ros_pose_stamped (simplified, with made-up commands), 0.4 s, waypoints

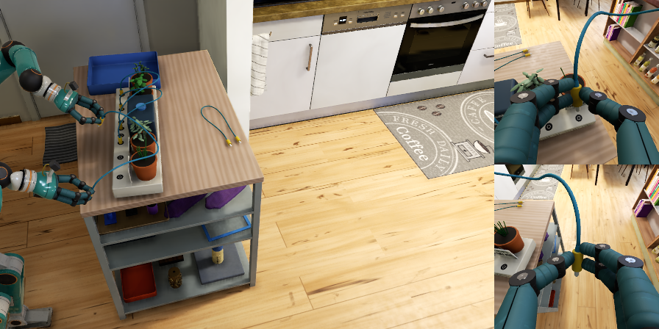R 581 -165 316, 81 20 -56, 25 -97 2, 5, tips 0 -11 144, 12 11 146, -12 12 147. L 579 168 316, 80 -21 -56, -25 -97 0, 5, tips 0 11 144, 12 -11 146, -12 -11 146. Base. Camera 903 -1091 1293, 10 71 -70, 99 -12 2
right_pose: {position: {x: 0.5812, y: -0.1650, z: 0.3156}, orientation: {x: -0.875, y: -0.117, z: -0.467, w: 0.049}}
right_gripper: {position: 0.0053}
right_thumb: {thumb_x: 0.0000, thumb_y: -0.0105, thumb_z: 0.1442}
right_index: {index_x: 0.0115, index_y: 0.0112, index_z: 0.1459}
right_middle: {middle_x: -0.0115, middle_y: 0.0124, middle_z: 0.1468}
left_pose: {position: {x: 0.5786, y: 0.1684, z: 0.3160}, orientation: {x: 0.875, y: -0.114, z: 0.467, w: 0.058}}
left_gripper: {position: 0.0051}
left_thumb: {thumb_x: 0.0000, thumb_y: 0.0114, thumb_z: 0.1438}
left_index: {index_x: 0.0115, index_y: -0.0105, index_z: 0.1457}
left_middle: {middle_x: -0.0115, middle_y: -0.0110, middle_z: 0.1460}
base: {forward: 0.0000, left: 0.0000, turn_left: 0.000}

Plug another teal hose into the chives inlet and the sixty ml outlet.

right_pose: {position: {x: 0.5828, y: -0.1663, z: 0.3146}, orientation: {x: -0.875, y: -0.117, z: -0.466, w: 0.050}}
right_gripper: {position: 0.0000}
right_thumb: {thumb_x: 0.0000, thumb_y: 0.0192, thumb_z: 0.1255}
right_index: {index_x: 0.0115, index_y: -0.0126, index_z: 0.1340}
right_middle: {middle_x: -0.0115, middle_y: -0.0147, middle_z: 0.1327}
left_pose: {position: {x: 0.5803, y: 0.1671, z: 0.3154}, orientation: {x: 0.875, y: -0.114, z: 0.466, w: 0.057}}
left_gripper: {position: 0.0000}
left_thumb: {thumb_x: 0.0000, thumb_y: -0.0166, thumb_z: 0.1267}
left_index: {index_x: 0.0115, index_y: 0.0117, index_z: 0.1342}
left_middle: {middle_x: -0.0115, middle_y: 0.0137, middle_z: 0.1331}
base: {forward: -0.0416, left: 0.0252, turn_left: 0.047}
